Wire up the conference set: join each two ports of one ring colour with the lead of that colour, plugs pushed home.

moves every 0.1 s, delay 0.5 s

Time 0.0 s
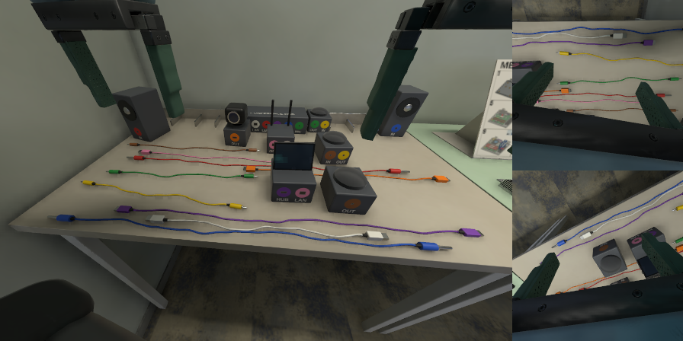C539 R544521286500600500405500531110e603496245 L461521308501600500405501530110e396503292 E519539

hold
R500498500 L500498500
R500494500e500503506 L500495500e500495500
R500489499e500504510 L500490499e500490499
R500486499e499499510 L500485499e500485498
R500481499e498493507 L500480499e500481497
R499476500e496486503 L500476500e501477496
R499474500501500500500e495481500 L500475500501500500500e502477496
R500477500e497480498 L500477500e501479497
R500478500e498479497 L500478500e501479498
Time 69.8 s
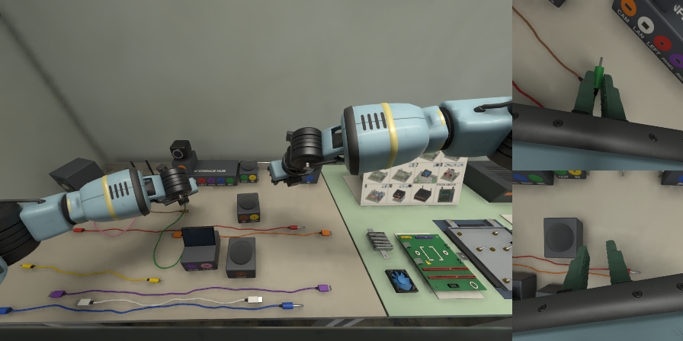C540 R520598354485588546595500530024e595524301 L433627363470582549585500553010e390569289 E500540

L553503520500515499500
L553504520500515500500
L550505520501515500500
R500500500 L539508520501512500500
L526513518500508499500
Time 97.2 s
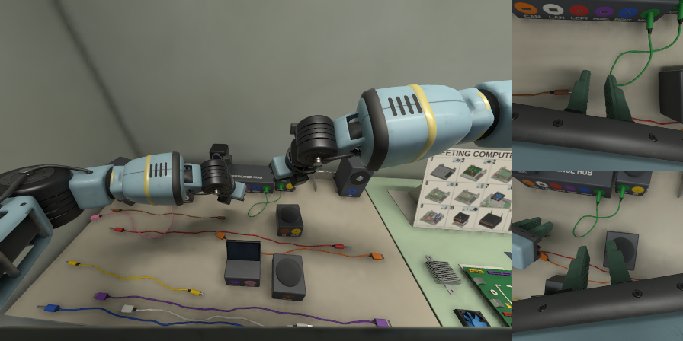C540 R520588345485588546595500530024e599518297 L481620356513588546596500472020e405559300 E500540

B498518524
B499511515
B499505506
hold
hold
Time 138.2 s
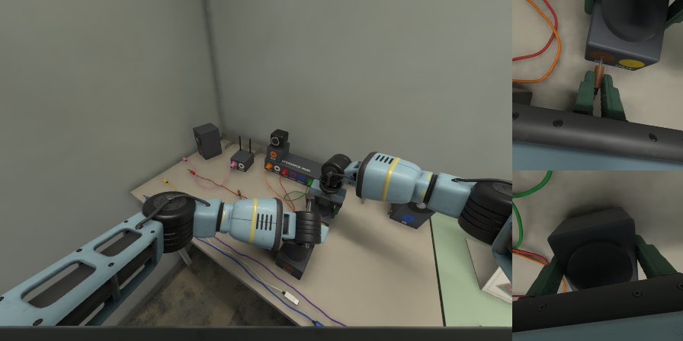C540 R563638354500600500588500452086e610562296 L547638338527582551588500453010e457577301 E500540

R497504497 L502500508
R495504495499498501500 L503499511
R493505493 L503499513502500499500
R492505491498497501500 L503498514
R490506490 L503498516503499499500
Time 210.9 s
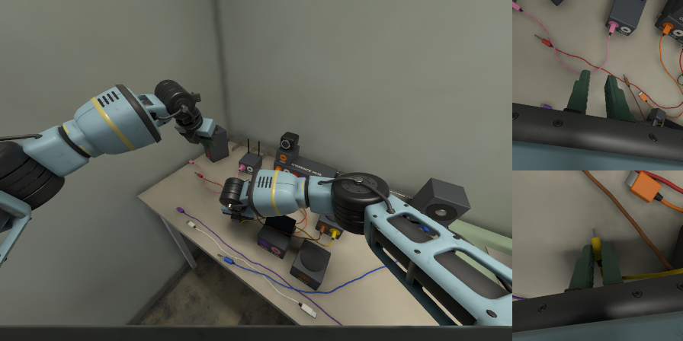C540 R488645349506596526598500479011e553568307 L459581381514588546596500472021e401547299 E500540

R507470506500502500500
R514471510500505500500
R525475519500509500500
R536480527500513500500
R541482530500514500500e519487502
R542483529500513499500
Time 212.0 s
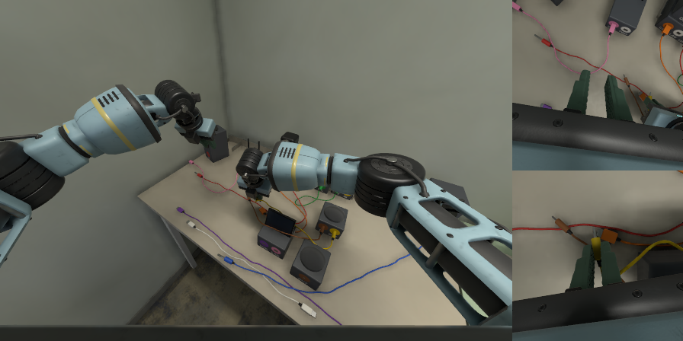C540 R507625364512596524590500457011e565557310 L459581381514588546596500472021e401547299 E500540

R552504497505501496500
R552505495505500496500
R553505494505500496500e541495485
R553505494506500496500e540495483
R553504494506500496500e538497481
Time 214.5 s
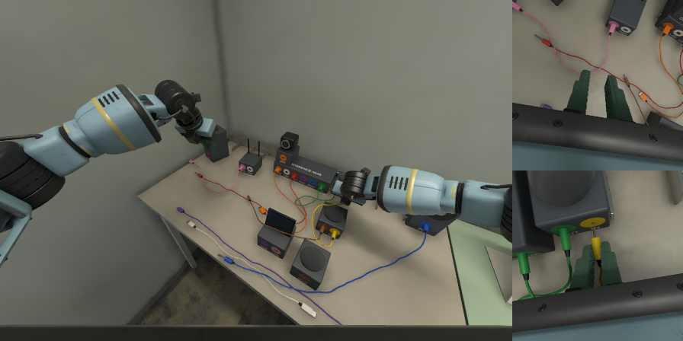C540 R595639372532582547583500444011e618558291 L459581381514588546596500472021e401547299 E500540

R508499509
R509499509501500500500
R509499508502501499500
R511499508
R512498509502501498500
R512498508
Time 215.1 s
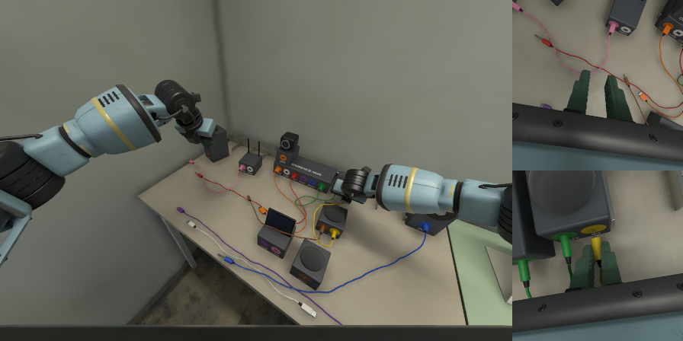C540 R597638374531583547583500445010e618558291 L459581381514588546596500472021e402547300 E500540

hold
hold
R512498508503502497500
hold
hold
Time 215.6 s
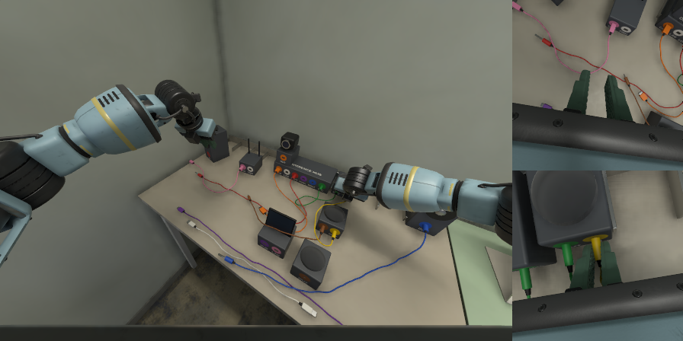C540 R598638376530583547584500445010e618559292 L459581381514588546596500472021e402547300 E500540

R508499505502501498500
R503500502502500499500
R500501500501499499500
R498501499
R498501498
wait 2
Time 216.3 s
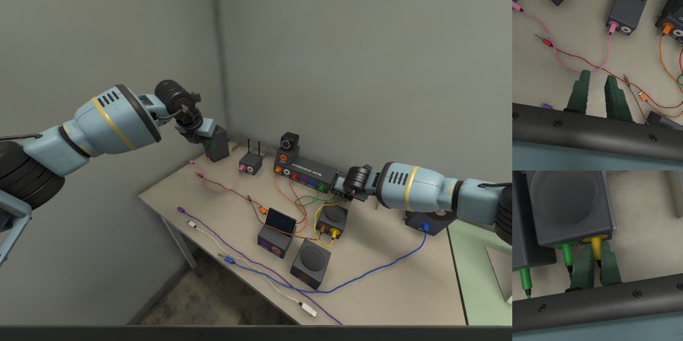C540 R598638376530583547584500445010e618559291 L459581381514588546596500472021e401547299 E500540

R498501499500500501511
hold
hold
hold
R500498499
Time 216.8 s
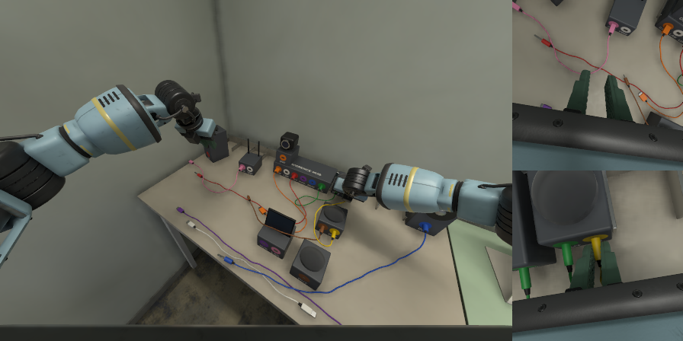C540 R597638376531582548584500445010e618559291 L459581381514588546596500472021e401547299 E500540

R496490494
R492481488500499500500e508486495
R486476483500497500500
R480475479500494500524
R471475475500489500500
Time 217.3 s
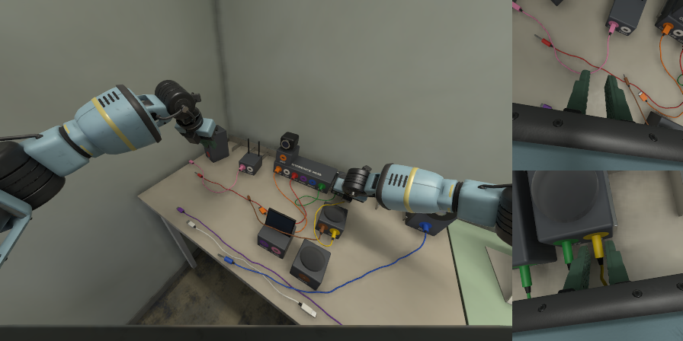C540 R597638375531583547584500445021e618559291 L459581381514588546596500472021e401547299 E500540

R464475472500485500500
R461476469499484500500
R460476468499483500500e506487494
R460477468500483500500e504487496
R460477469500483500500e501488498
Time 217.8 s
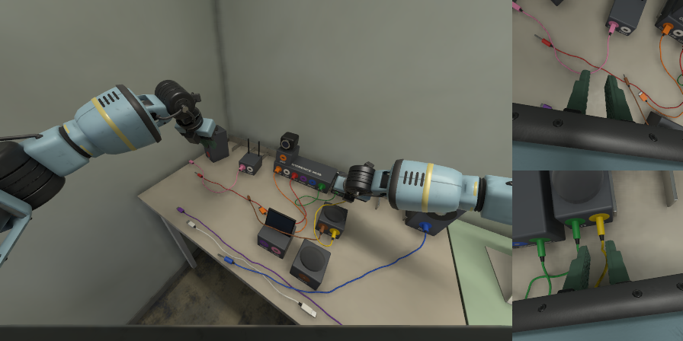C540 R586625364524582551590501456044e624552287 L459581381514588546596500472021e401547299 E500540

R460477469500483500500e499489499
R459477468500483500500e497489502
R459478468500483500500e495489505
R459480468499482500500e492489507
R457483470500482500500e488490511
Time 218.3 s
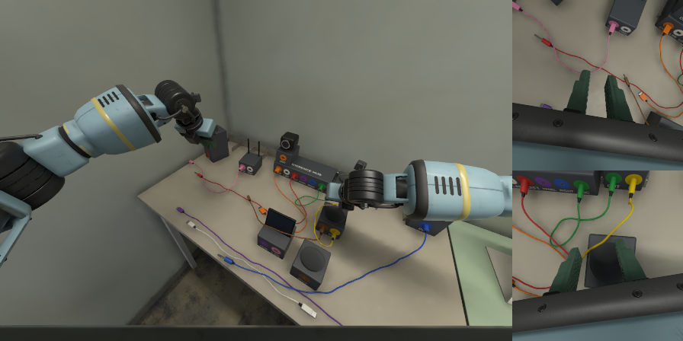C540 R565612346508582557599500487045e627545283 L459581381514588546596500472021e401548299 E500540

R456489472500481500500e484493515
R455498476499481500500e480497518
R455503480500481501500e477500519
R454510483500481501500e475504520
R456518484499481500500e472510521
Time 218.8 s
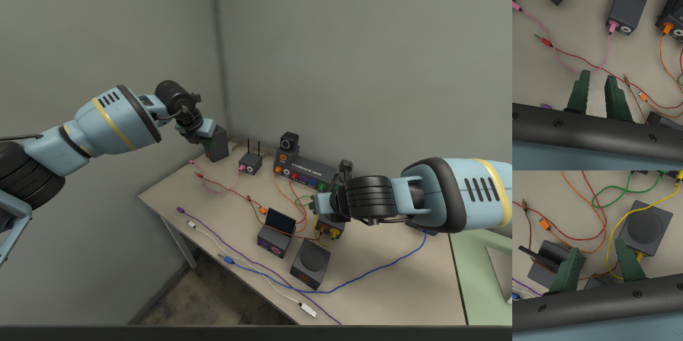C540 R542602329489582556598499520045e623539287 L459581381514588546596500472021e401547300 E500540

R455520487500481500500e471513521
R456523488500481501500e470515519
R456525489500481501500e469516517
R456524489500481501500e468516515
R456525489500480501500e467516513
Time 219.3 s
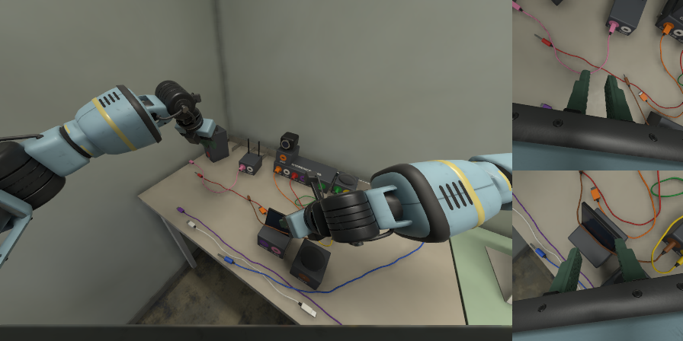C540 R518607319470582549585499553045e610541297 L459581382514588546596500472021e401547300 E500540

R457525489500481500500e466515512
R458526489500482500500e465515510
R462527489500483501500e467515507
R475528493500488501500
R488525497500494500500
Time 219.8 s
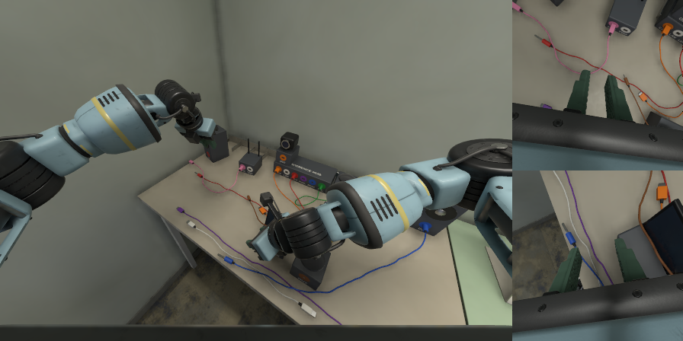C540 R496619313456582536564500577045e593549306 L459581381514588546596500472021e401547300 E500540

R497516499
hold
hold
hold
R500509503500500500478
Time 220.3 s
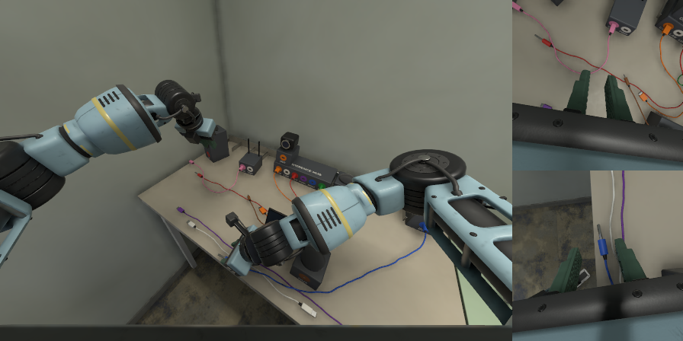C540 R480634308448582524542500591045e578558309 L459581381514588546596500472021e401547299 E500540

R500519505
R500523505500501500500e497515498
R500520504e497513498
R500517502e498511498
R500514500
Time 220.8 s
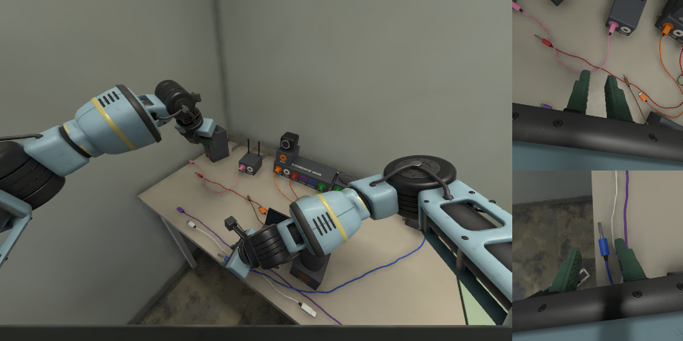C540 R480636309448582524542500591041e578560309 L459581381514588546596500472021e401547300 E500540

R500507501
R500503500
R500504500500500500477
hold
hold
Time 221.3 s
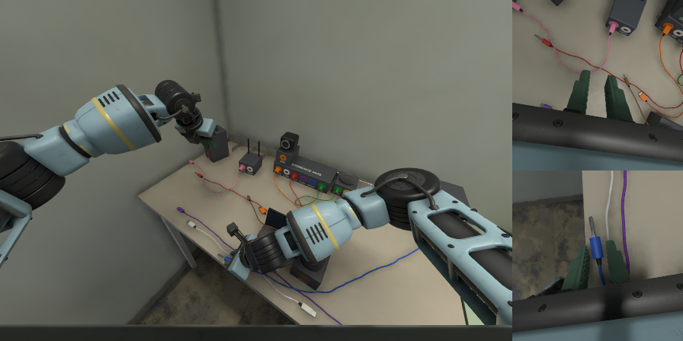C540 R480646311448582525543500590023e577567308 L459581381514588546596500472021e401547300 E500540

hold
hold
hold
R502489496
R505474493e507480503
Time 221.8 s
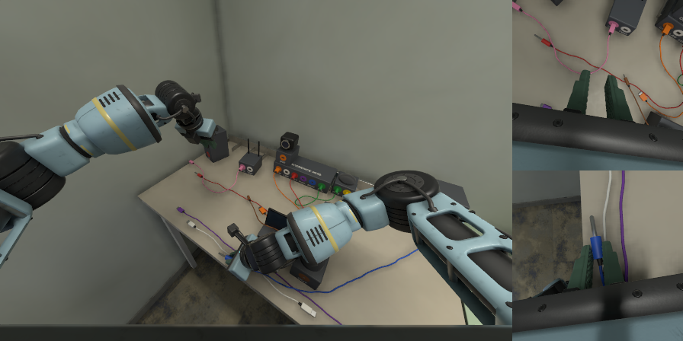C540 R480646311448581526543499590013e577567308 L459581381514588546596500472021e401548300 E500540

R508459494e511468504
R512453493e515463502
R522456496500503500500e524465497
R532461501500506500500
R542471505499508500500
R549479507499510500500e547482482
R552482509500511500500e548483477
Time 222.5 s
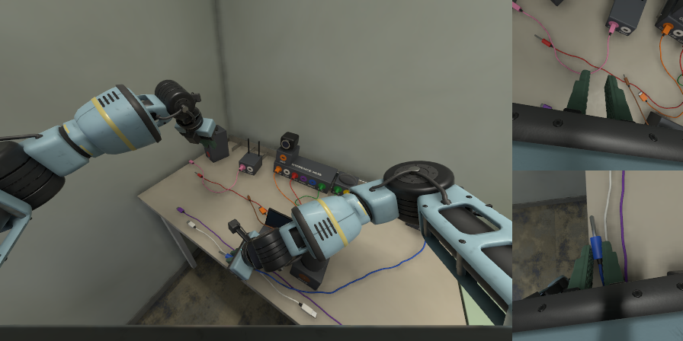C540 R484630308448582525543500590014e582556309 L459581381514588546596500472021e401547299 E500540

R552482509500511500500e548484472
R552482509500511499500e547485468
R551482509500511499500e544487464
R551482509500511500500e542489460
R552482510500511500500e540491456
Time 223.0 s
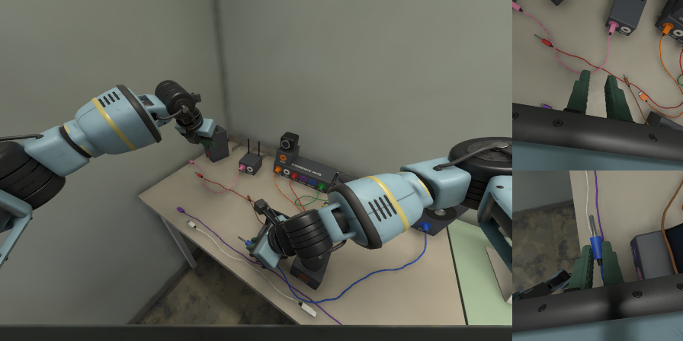C540 R504616310452582532555500583013e604543301 L459581381514588546596500472021e401548299 E500540

R551485512499512500500e535496456
R549486516500514499500e527499461
R540494522500517499500e515502477
R529503527500519499500e503503496
R516510531500519500500e491502513
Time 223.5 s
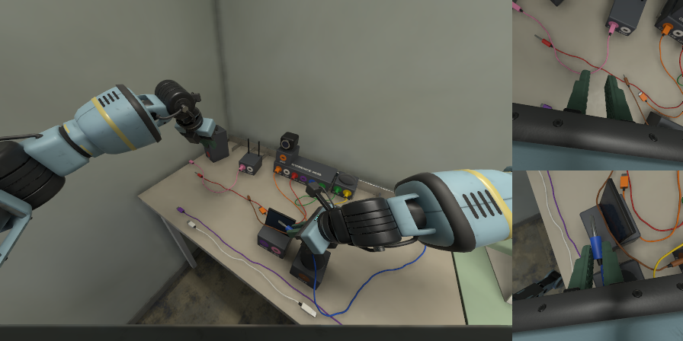C540 R535605316460582542573500569013e629537280 L459581381514588546596500472021e401548299 E500540

R507515532500519500500
R502518533501519500500
R501518533501519500500
R501518532500519500500
R501518532500519500500e475507528
